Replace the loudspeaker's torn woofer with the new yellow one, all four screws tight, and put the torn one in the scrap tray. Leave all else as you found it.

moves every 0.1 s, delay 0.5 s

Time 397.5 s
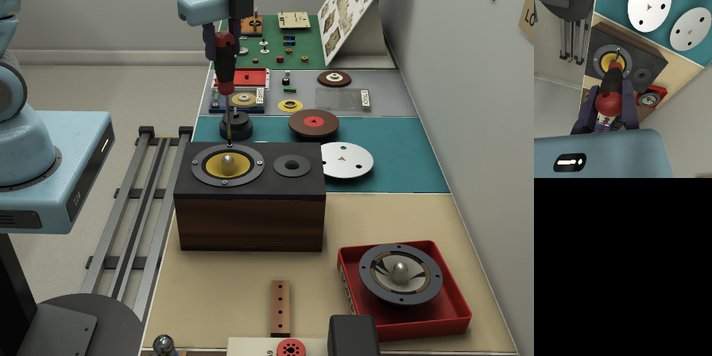C537 R486587451498600503583500556031e414507468

R499489500500489500500
R499485499500478500500
R498484498500465499500
R499489494500455499500
R501496490500451499500
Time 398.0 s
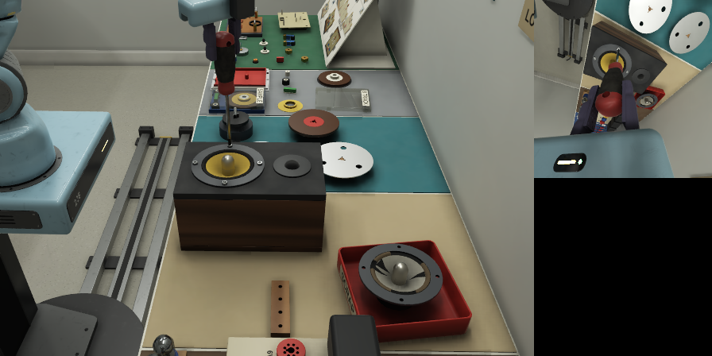C537 R486586451497600503579500561031e414507467

R503500488500450499500
R502500487499451499500
R503500487499451499500
R505500486499452499500
R506500485499452499500
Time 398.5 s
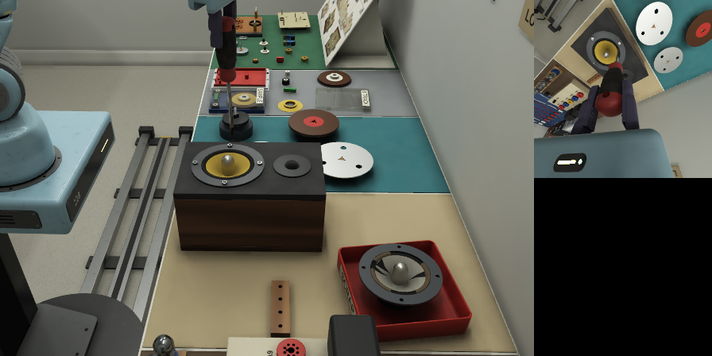C537 R485580449497600502532499595031e411505464

R507500485499452500500
R509500484499451500500e509503496
R511500484499451500500
R512500485499452500500
R513500485499451501500
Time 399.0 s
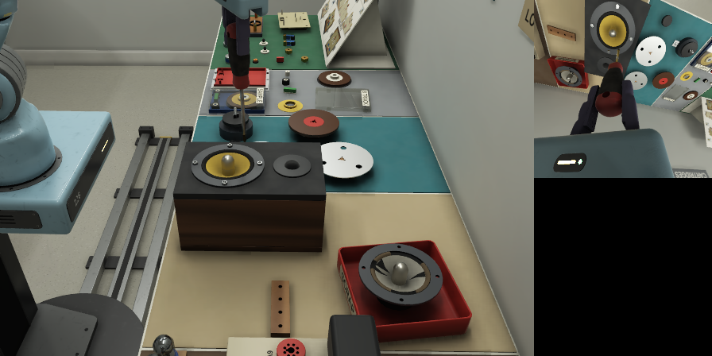C537 R487580442498600499445500583031e412505460

R513502487498454501500
R509506491499468500500
R504510496500483500500
R501508499
hold
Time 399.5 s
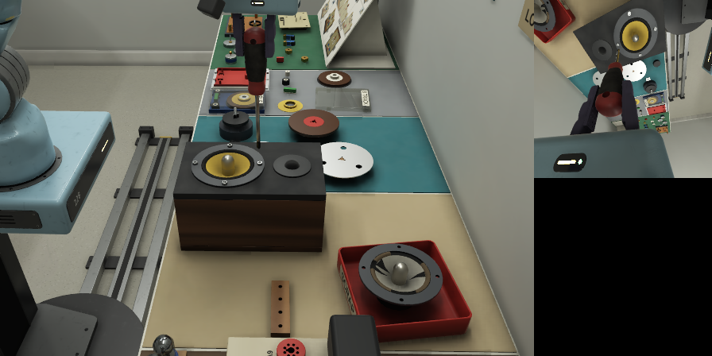C537 R493580433500600497400501508031e417507457

R500499500
hold
hold
hold
hold
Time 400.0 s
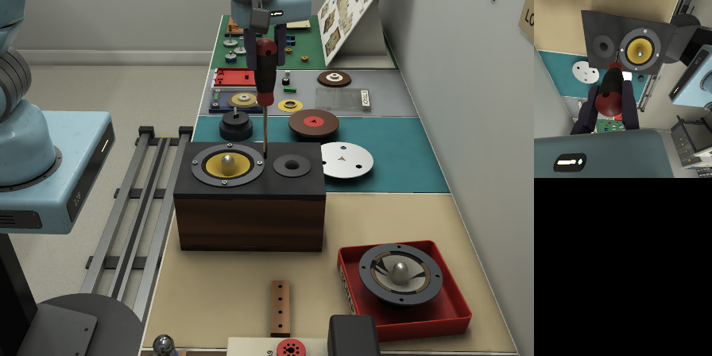C537 R496583430501600496405500468031e421509454

R497502502500499499500
R494505503
R493506503
R495508502
R498508502
R499506501500503500500
R500506503500521500500
